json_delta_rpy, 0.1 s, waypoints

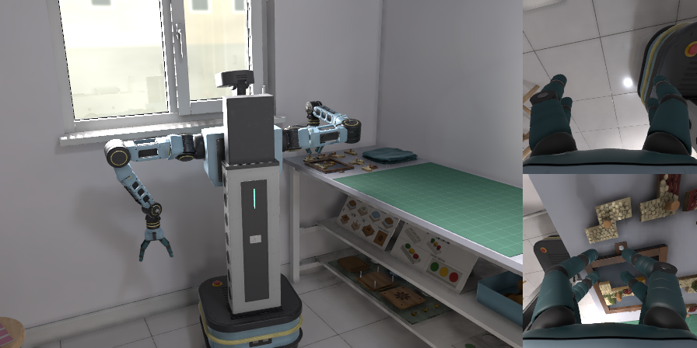R 334 -443 816, -1 1 -100, -3 -100 -1, 31, tips 19 -23 131, 19 24 131, -19 23 131, -19 -23 131. L 101 394 458, 0 0 -100, 0 -100 0, 112, tips 19 66 131, 19 -66 131, -19 -66 131, -19 66 131. Base. Camera -1837 407 1365, 93 -24 -28, -26 -97 -2

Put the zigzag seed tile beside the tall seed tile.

{"right": {"position": {"x": 32.2, "y": 4.8, "z": -11.4}, "rotation": {"roll": -0.4, "pitch": -0.6, "yaw": -3.0}, "grip": 0.28, "thumb": {"thumb_x": 0.0, "thumb_y": 0.8, "thumb_z": -0.1}, "index": {"index_x": 0.0, "index_y": 0.4, "index_z": 0.0}, "middle": {"middle_x": 0.0, "middle_y": 0.1, "middle_z": -0.3}, "ring": {"ring_x": 0.0, "ring_y": 0.6, "ring_z": 0.1}}, "left": {"position": {"x": -0.4, "y": 0.0, "z": 0.5}, "rotation": {"roll": 0.0, "pitch": -0.1, "yaw": 0.0}}, "base": {"forward": -0.4, "left": -0.3, "turn_left": 0.0}}
